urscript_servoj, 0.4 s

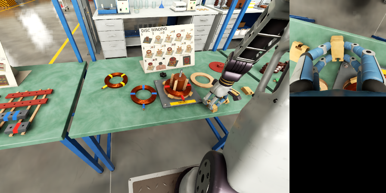R joints 36 27 124 1 29 -141, 647 -258 878, 0 1 -100, -26 97 0, 28, tips 18 -22 147, 18 22 146, -18 21 147, -18 -22 147. Torso joints 402. Base. Camera 294 176 1374, 68 -12 -72, -17 -99 0
servoj([0.6226, 0.4755, 2.1671, 0.0120, 0.5006, -2.4652])
rq_move(199)
set_thumb([0.018, -0.022, 0.147])
set_index([0.018, 0.022, 0.146])
set_middle([-0.018, 0.021, 0.147])
set_ring([-0.018, -0.022, 0.147])
set_torso([0.402])
set_base([0.000, 0.000, 0.0000])

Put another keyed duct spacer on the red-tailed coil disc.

servoj([0.5206, 0.3871, 2.1012, 0.0089, 0.6540, -2.5212])
rq_move(232)
set_thumb([0.018, -0.003, 0.139])
set_index([0.018, -0.005, 0.135])
set_middle([-0.018, -0.006, 0.136])
set_ring([-0.018, 0.005, 0.135])
